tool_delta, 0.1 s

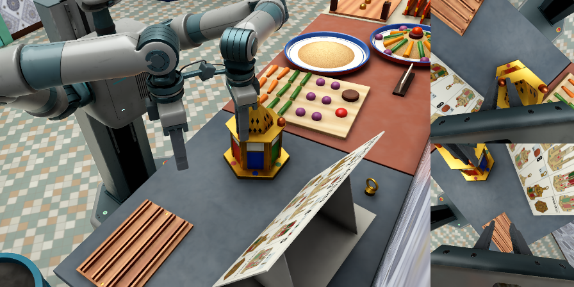R -122 554 577, 0 100 0, 23 0 -97, 42. L 22 643 747, 0 100 0, -21 0 98, 22. Base. Camera 794, -5 67 74, 100 8 0

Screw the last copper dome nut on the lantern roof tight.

R500500500500500500500 L500501500500500457515 B500500500
